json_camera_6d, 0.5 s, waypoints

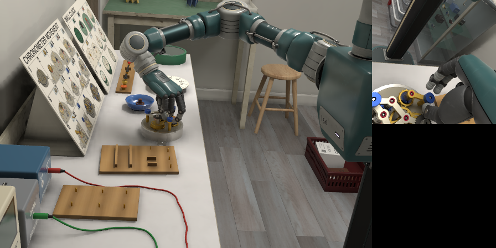R -44 -21 1326, 2 92 39, 84 19 -51, 22, tips 15 28 124, 23 65 125, 7 66 125, -10 40 66, -21 39 59. Camera 623, 8 -90 -43
{"arm": {"position": [-0.044, -0.021, 1.326], "rotation": [0.542, -0.337, 0.770, 0.840, 0.190, -0.508], "gripper": 0.022, "thumb": [0.015, 0.028, 0.124], "index": [0.023, 0.065, 0.125], "middle": [0.007, 0.066, 0.125], "ring": [-0.010, 0.040, 0.066], "little": [-0.021, 0.039, 0.059]}}

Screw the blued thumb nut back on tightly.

{"arm": {"position": [-0.043, -0.019, 1.328], "rotation": [0.074, -0.435, 0.898, 0.996, -0.004, -0.084], "gripper": 0.021, "thumb": [0.015, 0.028, 0.124], "index": [0.023, 0.065, 0.125], "middle": [0.006, 0.065, 0.125], "ring": [-0.010, 0.040, 0.066], "little": [-0.022, 0.039, 0.060]}}
